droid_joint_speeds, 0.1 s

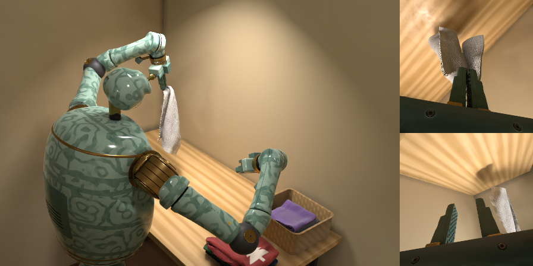R joints 46 45 -19 107 126 -98 2, 499 -189 260, 19 78 -60, -94 33 12, 30. L joints 130 53 -85 100 152 -139 39, 479 300 447, 29 9 -95, 83 47 30, 4. Torso joints 319. Base. Camera -548 -1109 1041, 60 68 -42, 76 -64 6

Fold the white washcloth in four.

[-0.16, -0.11, 0.12, 0.16, -0.15, 0.17, -0.17, 0.73, -0.02, -0.55, 0.00, -0.30, -0.04, 0.08, -0.06, 1.00, 0.000, 0.000, 0.000, 0.00]
